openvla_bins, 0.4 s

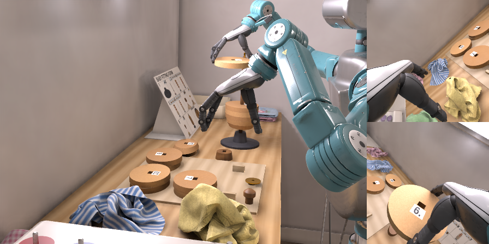R 175 -218 1563, -5 100 6, -99 -4 -9, 96, tips 16 -23 117, 22 115 119, 4 112 122. L 107 10 969, -2 97 24, 98 7 -21, 96, tips 15 12 123, 21 -106 124, 4 -106 125. Base. Camera 1289, 2 -97 -24

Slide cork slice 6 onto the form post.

152 83 181 128 119 126 255 128 128 128 128 128 128 128 128 128 128 128 128 128 128 128 255 128 128 128 128 128 128 128 128 128 128 128 128
